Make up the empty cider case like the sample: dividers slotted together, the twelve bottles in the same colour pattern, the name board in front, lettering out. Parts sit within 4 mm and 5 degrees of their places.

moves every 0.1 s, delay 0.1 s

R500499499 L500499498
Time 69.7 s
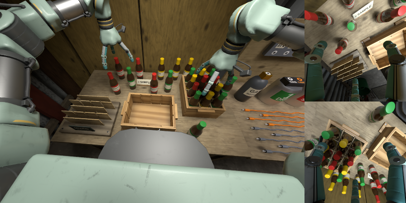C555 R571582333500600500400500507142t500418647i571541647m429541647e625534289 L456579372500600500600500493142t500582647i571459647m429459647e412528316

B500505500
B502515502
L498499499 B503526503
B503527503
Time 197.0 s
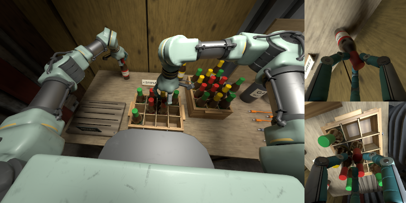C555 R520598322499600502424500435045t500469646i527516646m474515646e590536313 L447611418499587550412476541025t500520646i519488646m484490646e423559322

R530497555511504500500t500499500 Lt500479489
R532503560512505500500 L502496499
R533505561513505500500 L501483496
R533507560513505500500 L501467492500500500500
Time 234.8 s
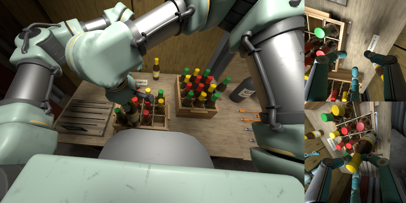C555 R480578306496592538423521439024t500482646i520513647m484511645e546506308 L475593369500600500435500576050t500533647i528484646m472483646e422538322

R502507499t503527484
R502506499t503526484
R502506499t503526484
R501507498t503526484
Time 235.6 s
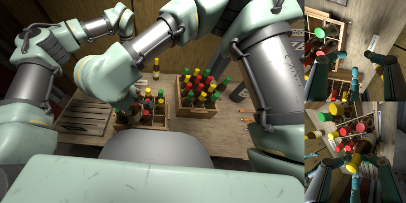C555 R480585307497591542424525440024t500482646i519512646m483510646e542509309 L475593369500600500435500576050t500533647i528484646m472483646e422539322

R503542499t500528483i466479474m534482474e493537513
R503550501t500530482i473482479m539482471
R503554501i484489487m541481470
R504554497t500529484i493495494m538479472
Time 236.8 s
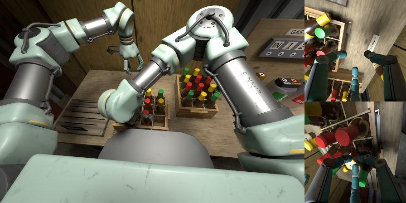C555 R480607306497591542424525440018t500483646i515509646m485509646e537526314 L475593369500600500435500576050t500533647i528484646m472483646e422538322

R502499499
hold
R501496498t500495500i504502500m496502500 L499498498
R500486499499498500500t500489500i510506500m490505500 L488499495499503496500
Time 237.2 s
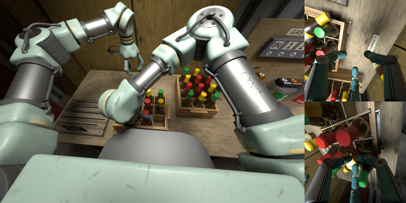C555 R480608306497591542424525440019t500482646i515509646m485509646e537526314 L475593369500600500435500576050t500533647i528484646m472483646e422538322

R500473500497496499500 L475501491498506492500
R498464505495493498500 L461502487496510487500
R495462511492491497500 L451503484496512484500
R491469521490488496500e522504505 L446503483495514482500
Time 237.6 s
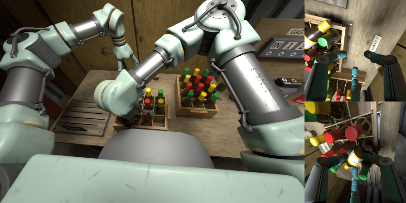C555 R480600307496592538427524436040t500472646i524514646m476514646e539522313 L467593366508600497440507580050t500533647i528484646m472483646e414540319

R488479531488486495500e516519508 L445503482495514482500
R486489538487484494500 L445503483495515482500
R484495543487483495500 L445503483495515482500
R483498544487483495500 L445504483495514481500
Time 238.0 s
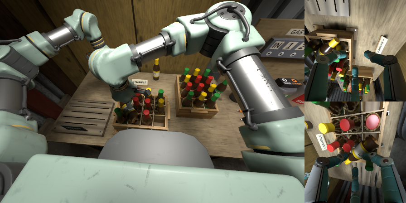C555 R476594317497597525439518423041t500471646i525515646m475514646e545524315 L451595361527596489457522587050t500533647i528484646m472483646e398545310

R482500544487483496500 L447503482495514482500
R482502544488483496500 L454503484496512484500
R482504544488484497500 L464501487497510488500
R484504540489486498500 L478500492498506492500
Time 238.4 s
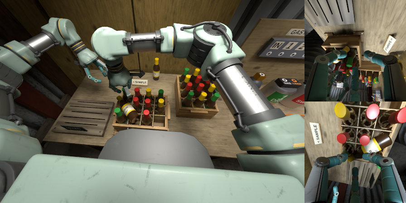C555 R470594331499599510455509411041t500471646i525515646m475514646e542533316 L434596356543588479475533591050t500533647i528484646m472483646e387548301

R487504534491488499500
R493502521
R497501510498496500500 L501499498
hold
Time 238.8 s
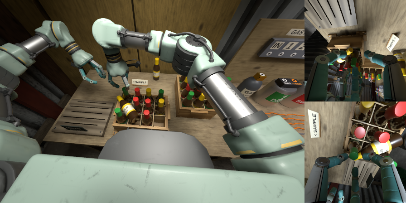C555 R466596341500600500466500406041t500471646i525515646m475514646e532540315 L430596354547585476480536591050t500533647i528484646m472483646e386548299

hold
R501498499
hold
hold
hold
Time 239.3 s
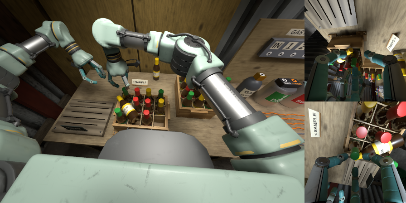C555 R465596341500600500467500406041t500471646i525515646m475514646e531540314 L430596354546585476480536591050t500533647i528484646m472483646e386548299

L503498498
hold
L503498498
hold
hold
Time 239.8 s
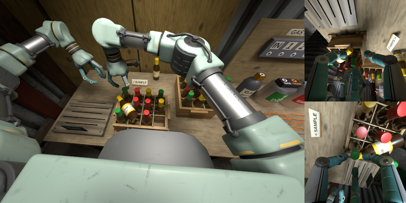C555 R465596341500600500467500406041t500471646i525515646m475514646e531540314 L431596354546585476480536591050t500533647i528484646m472483646e386548300

R501510499500499500500
R501522499
R501530499
R501529498
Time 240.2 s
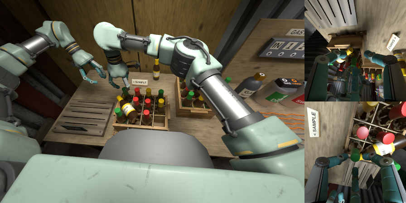C555 R465600342500600500467500405041t500471646i525515646m475514646e531542315 L431596354546585476480536591050t500533647i528484646m472483646e386548300

R501520498
hold
hold
hold
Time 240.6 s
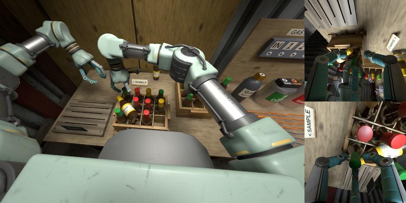C555 R465606341500600500467500405041t500471646i525515646m475514646e531548315 L431596354546585476480536591050t500533647i528484646m472483646e386548299

R502499499
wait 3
R502498499
hold
hold
Rt500508500i494496500m507496500
Rt500502499i497498499m504498499
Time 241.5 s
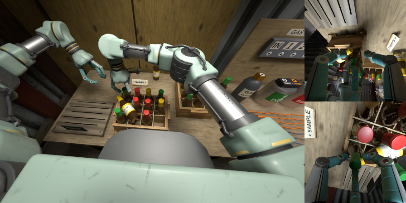C555 R466607342500600500467500405041t500472646i525514646m475514646e531548315 L431596354546585476480536591050t500533647i528484646m472483646e386548300

Rt500512495i485491493m516491493
Rt500504500i497498500m504498500
Rt500501502m497502502
Rt500501500i496498499m504498499
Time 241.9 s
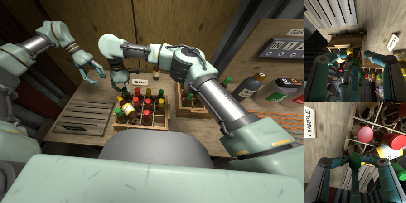C555 R466606342500600500467500405024t500480645i518510645m483510645e531548315 L431596354546585476480536591050t500533647i528484646m472483646e386548300

Rt500512494i482490490m519489489
Rt500522487i472484480m531482478
Rt500521488i472485480
Rt500518490i475487483m526486482
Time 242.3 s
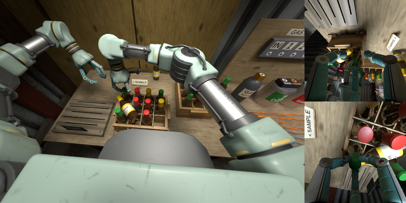C555 R466607342500600500468500405020t500481644i516508644m484509645e531548315 L431596354546585476480536591050t500533647i528484646m472483646e386548299

R502493499i475487482m527485481 L503500497500502499500
R503484500t500519489i474487482 L506504496499505495500
R503472500 L509508494497508491500
R503460500t500521487i471486478m530484477 L512512492496510487500
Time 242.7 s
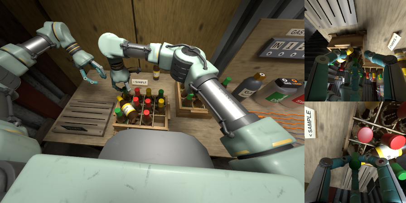C555 R466605342500600500467500405020t500482644i516508644m484509645e531547315 L432597354548584475484537592050t500533647i528484646m472483646e386549300

R502451499t500522487i471485478m530483477 L514514491496511485500
R502448498 L514515490496512484500
R501446497 L514515491496512484500
R501445498 L514515491496513484500
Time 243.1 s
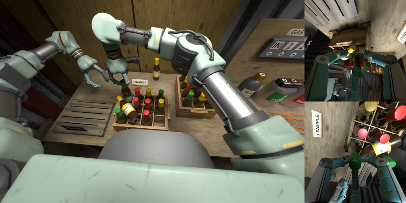C555 R466591342500600500467500405020t500482644i516508644m484509645e531539314 L436602351557574464501542591050t500533647i528484646m472483646e389553302

R501439498 L515515491496512484500
R501433498 L515515491496512484500
R503427497 L517515489496512484500
R505425494 L518517487496512484500
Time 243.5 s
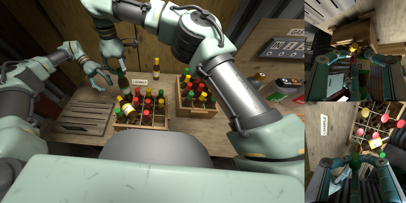C555 R466572342500600500467500405020t500482644i516508644m484509645e529527311 L440606349563561453521545587050t500533647i528484646m472483646e394558306

R515431487 L520517485496510487500
R529445476 L522517483497507491500
R543463465 L519513484499504495500
R554479457
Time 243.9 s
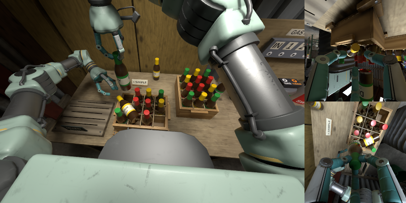C555 R471552338500600500468500405020t500482644i516508644m484509645e531513307 L446612345566550444537544582050t500533647i528484646m472483646e400564309

R559491453 L507502493500501499500
R561497451
R560499451
R560499451
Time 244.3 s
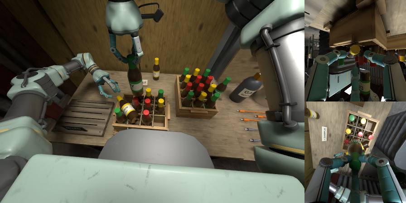C555 R488549324500600501468501405020t500482644i516508644m484509645e553506308 L448614343566549443539544581050t500533647i528484646m472483646e399566309

R559501452
R558506453
R550518459
R537534470t500521488i470486478m531483476
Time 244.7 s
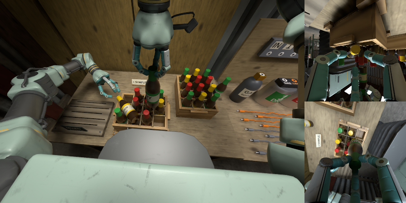C555 R506550310500600501468501405020t500482644i516508644m484509645e574502306 L448614343566549443539544581050t500533647i528484646m472483646e399566309

R522547482
R510553491
R503549496
R501539498
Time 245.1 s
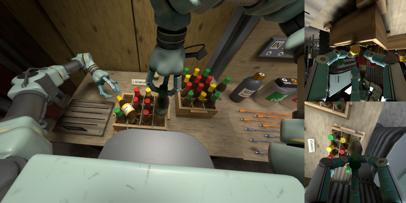C555 R513565304500600500467500405020t500482644i515510644m484508644e583510307 L447614343566549443538544581050t500533647i528484646m472483646e399566309

R501526498
R501513498i472482478m531486477
hold
hold
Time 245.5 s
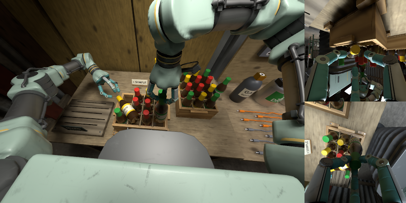C555 R514574304500600500467500405019t500482644i514510644m484507644e583518310 L447614343566549443538544581050t500533647i528484646m472483646e399566309

hold
hold
hold
hold
